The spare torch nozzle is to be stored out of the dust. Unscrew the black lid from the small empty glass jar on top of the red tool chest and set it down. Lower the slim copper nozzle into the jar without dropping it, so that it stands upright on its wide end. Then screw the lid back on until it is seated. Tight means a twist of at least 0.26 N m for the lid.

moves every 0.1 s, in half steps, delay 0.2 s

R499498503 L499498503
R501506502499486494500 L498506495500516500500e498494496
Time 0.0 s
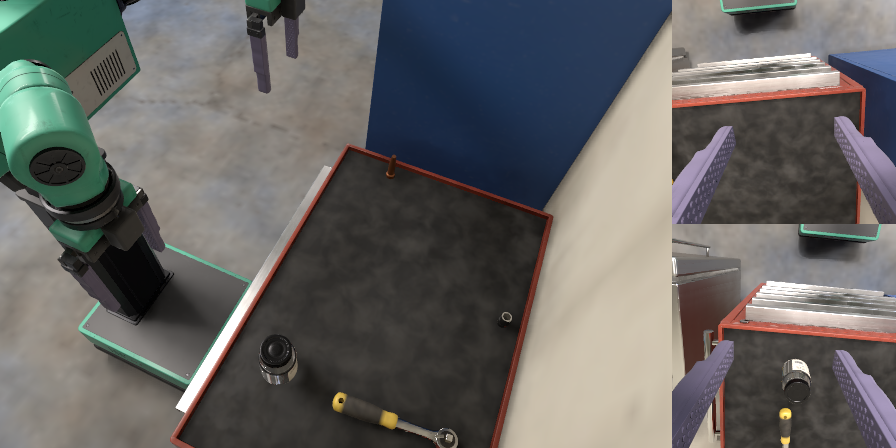C556 R446640320500600500542500591080e379612309 L486628403500600500541500591080e470597469

R506516499499466487500e477502497 L499518483500540500500e494484492
R512528497496442480500e463508497 L502528471500566500500e493478484
R517540494490422472500 L504536459500588500500e500494471
R519546494484410468500 L504542455499602498500e510514463
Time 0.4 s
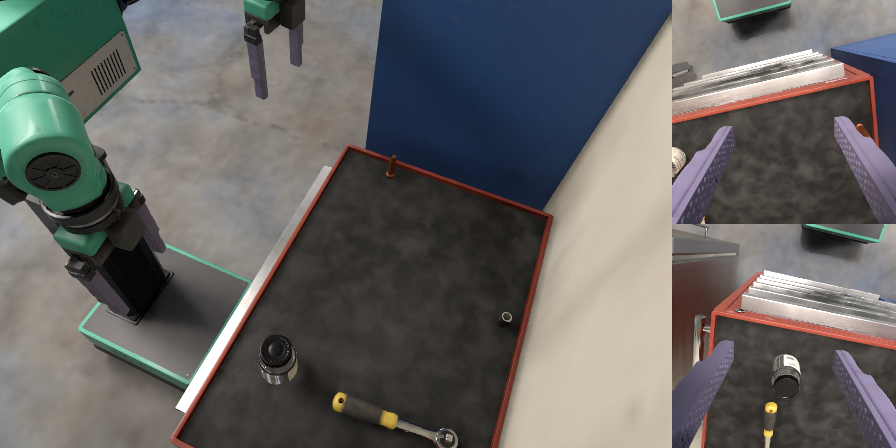C556 R448644320508600499519499598080e375613309 L487631399500600500564500577080e469595468

R522546495479408468500 L506546454497606499500e513526461
R522544495473410468500 L506546454498606501500e513530459
R521544497467412466500 L506546456500604500500e511530456
R521544497461414467500 L506546454497604499500e509530457
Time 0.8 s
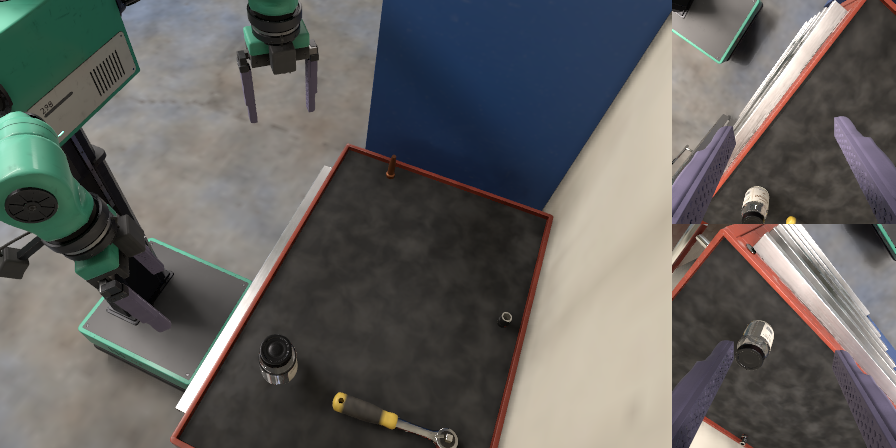C556 R452654318531595498456517588080e363618309 L488641389499600501599501511080e471599459

R520544496457416467500 L504544455497606499500e505530458
R520544496450418467500 L504544455497606499500e502530455
R520542496447422469500 L506546454497606499500e499530454
R520542496442426469500 L507546453497604499500e497528453
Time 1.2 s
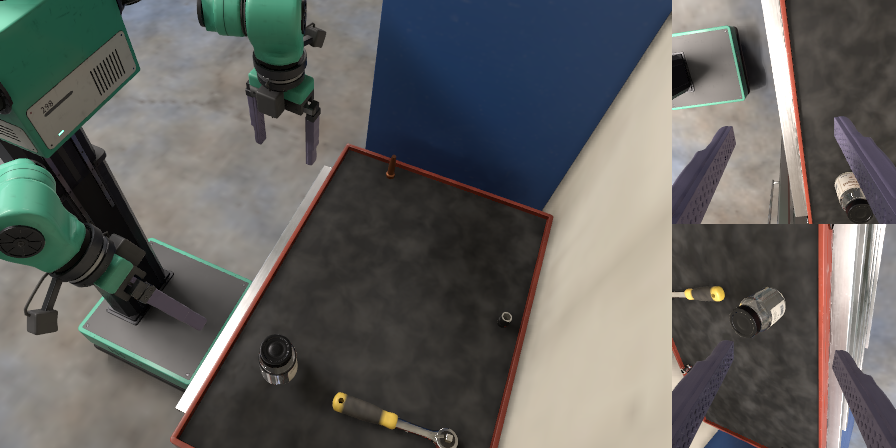C556 R457664317554584496423551537080e350621312 L489651379499600501578501438080e472605450

R520542496437428467500 L508544455497604499500e494528452
R520542496433432467500 L506544454497606499500e490528452
R519540494429438468500 L506546454497606499500e485524447
R514534498438450475500 L505538463497588497500e488520457
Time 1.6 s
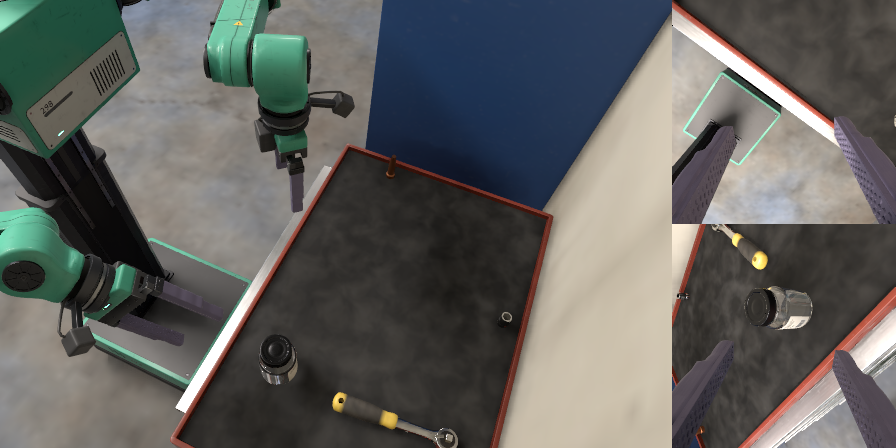C556 R462673315573568495435569468080e344622314 L491661368499600501512501401080e471611439

R507526501455466483500 L502526475497560497500
R505516502467478486500 L502516484499542498500
R505512502472482486500 L501514488499538498500
R507512501473482488500 L501514488497538499500
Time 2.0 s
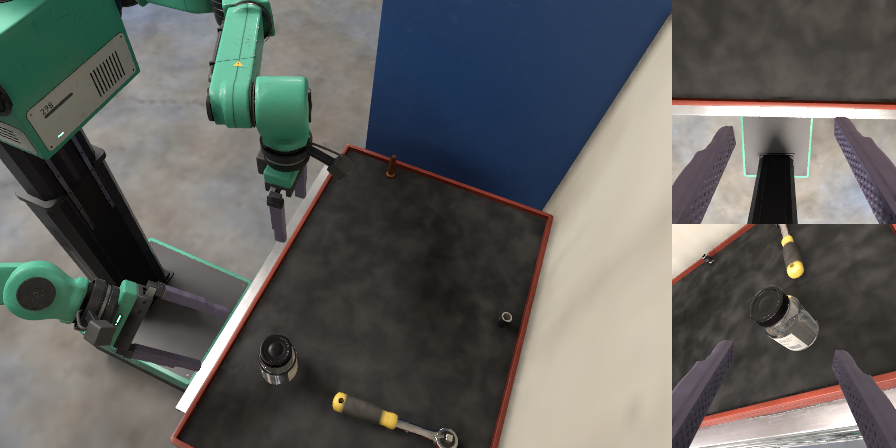C556 R464679314583555495458557429080e344623314 L491667361500600501463501407080e468614432

R507512501471482489500 L502514486498534501500
R505510502471484489500 L501512488500528500500
R503512503474486490500 L499508492499522498500
R503510503474486492500 L500506496499518498500
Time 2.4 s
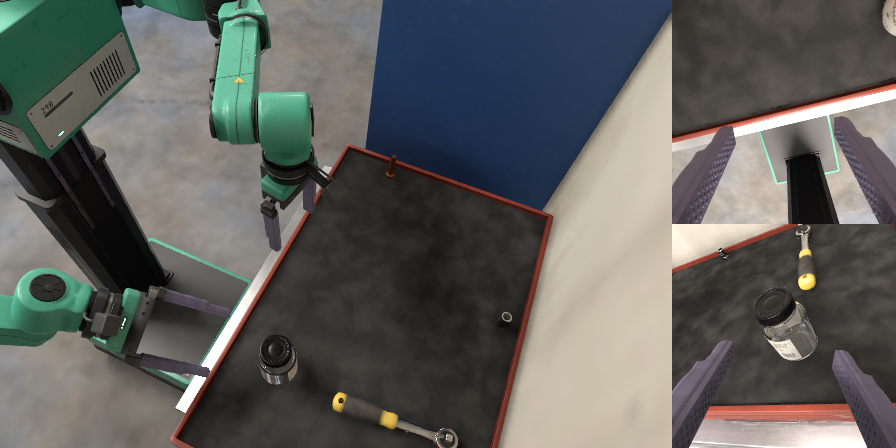C556 R466682314588547494472543414080e346626314 L492671358500600500440500420080e466616428

R503510503474486492500 L498506496500518500500
R503510503474486492500 L498506496500518500500
R505510502474486492500 L500506496498518501500
R507510501472486491500 L500506496498514501500
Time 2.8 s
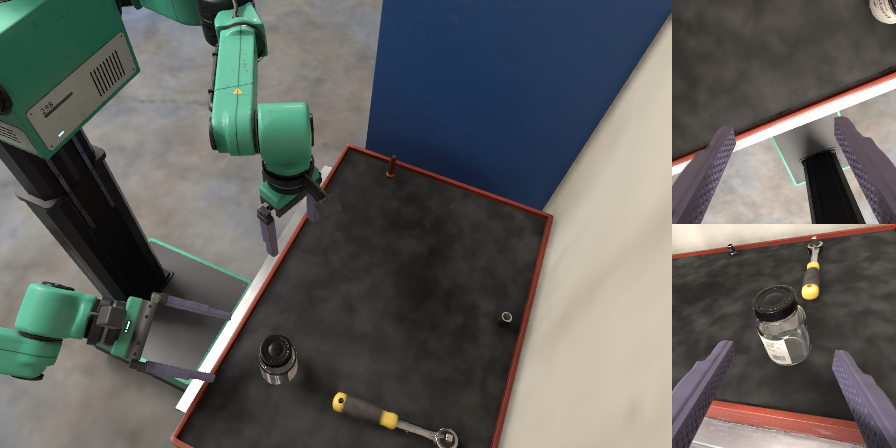C556 R466685313591541494482527405080e349626312 L492672356500600501430500429080e464617426

R508516503462484488500
R506516504461486487500 L499498503499502498500
R502508504476492491500
L498498505
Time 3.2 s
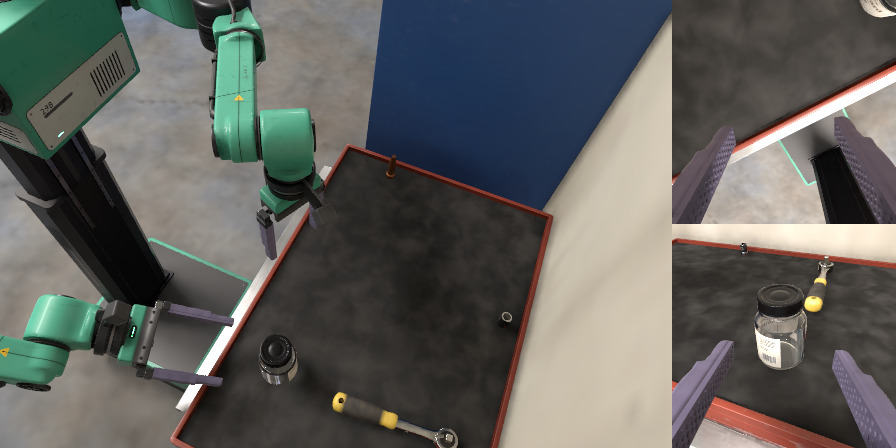C556 R468688313595532495494503400080e354626311 L492673355500600500425500434080e464618425

hold
hold
hold
hold
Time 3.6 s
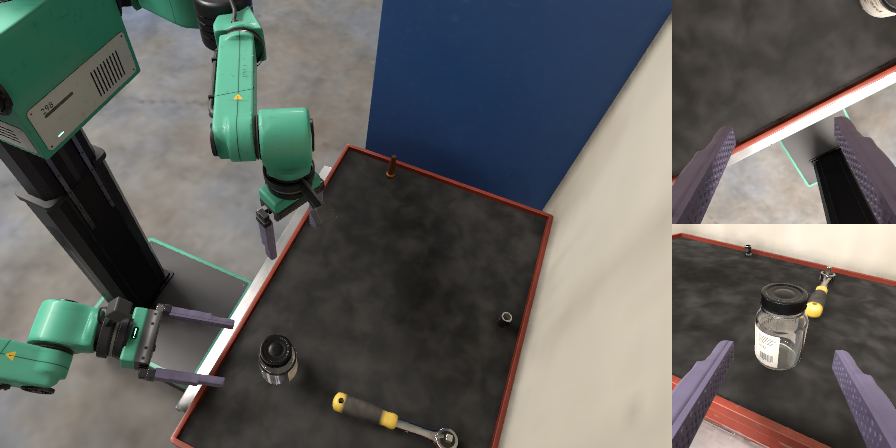C556 R468689313595530495495500400080e355626310 L492673355500600500425500434080e464618425

R500496504 L498498505
L497496508
hold
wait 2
R519508503
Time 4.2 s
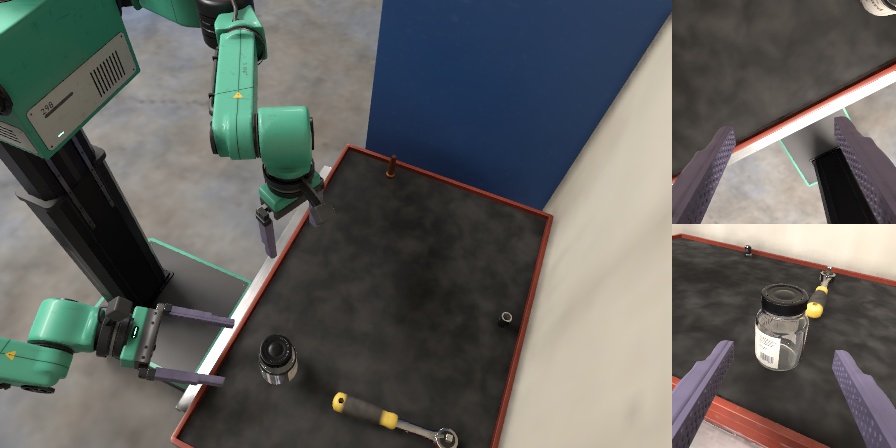C556 R468688313595531495495500400080e354626310 L492673356500600500425500434080e465618426

R538518503
R558526503e568514491 L499500503
R566528501e573524496
R561526504e566528501
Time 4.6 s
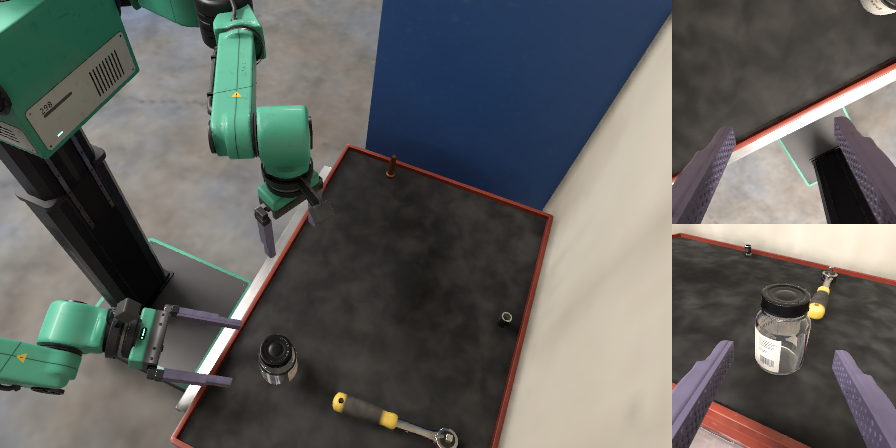C556 R474691313595530495495500400080e364627309 L492673356500600500425500434080e464618426

R552518503e554522504
R542514501
R536510502
R522504501
